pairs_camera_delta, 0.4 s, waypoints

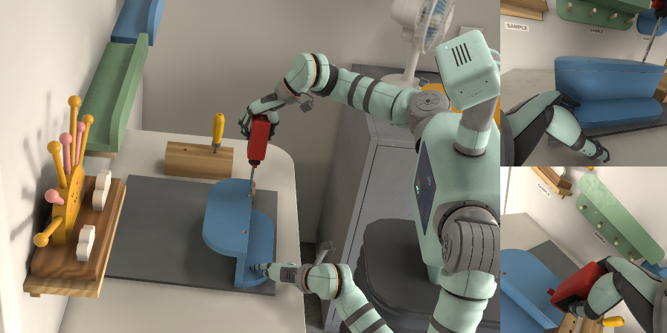R 19 -72 1639, -11 84 53, -99 -12 -2, 35, tips 9 15 104, 17 61 105, 3 63 105. L 58 243 1662, -16 7 99, 99 5 15, 57, tips 13 5 105, 12 -93 102, 5 -37 63. Base. Camera 1174, 11 -81 -57

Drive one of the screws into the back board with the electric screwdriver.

R: position x=-3 y=+11 z=+8 rotation rx=+0.1 ry=+0.7 rz=-0.5 grip=-15 thumb thumb_x=+10 thumb_y=+50 thumb_z=-28 index index_x=+0 index_y=-35 index_z=-16 middle middle_x=+0 middle_y=-22 middle_z=-7 | L: position x=-3 y=+4 z=+2 rotation rx=-0.2 ry=+0.5 rz=-1.4 grip=-1 thumb thumb_x=+0 thumb_y=+0 thumb_z=+0 index index_x=-6 index_y=+0 index_z=-3 middle middle_x=+0 middle_y=+0 middle_z=+0 | base forward=+0 left=+0 turn_left=+0.0
